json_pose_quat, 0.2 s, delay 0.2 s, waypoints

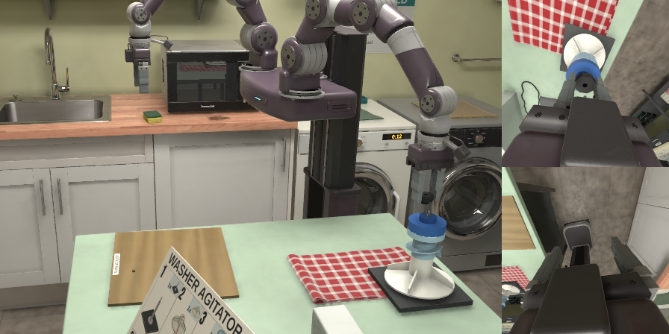R 458 -166 357, 0 -1 -100, 0 -100 1, 94. L -72 631 239, 0 0 -100, -100 2 0, 36. Base. Camera 734 1714 761, -31 -89 -34, -95 32 2
{"right": {"position": [0.458, -0.166, 0.357], "rotation": [0.003, 1.000, 0.000, 0.002], "gripper": 0.094}, "left": {"position": [-0.072, 0.631, 0.239], "rotation": [0.001, -0.700, 0.714, 0.000], "gripper": 0.036}, "base": [0.000, 0.000, 0.000]}

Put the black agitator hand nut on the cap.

{"right": {"position": [0.459, -0.166, 0.356], "rotation": [0.000, 1.000, 0.000, -0.001]}, "left": {"position": [-0.071, 0.648, 0.236], "rotation": [0.003, -0.696, 0.718, 0.001], "gripper": 0.026}, "base": [0.001, 0.000, 0.000]}
